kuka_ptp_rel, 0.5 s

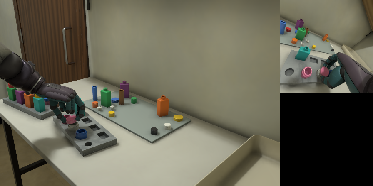R joints -74 11 -45 131 -66 40 121, 426 64 62, 16 -11 -98, 77 -61 19, 28, tips 14 25 124, 23 68 125, 6 68 125, -10 42 56, -22 42 51. Torso joints 632. Base. Camera 32 -572 430, 70 61 -37, 66 -75 1

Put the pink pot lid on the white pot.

PTP_REL {A1 1.49, A2 1.56, A3 -0.51, A4 0.48, A5 -1.07, A6 -3.79, A7 1.77}
GRIP(12.9)
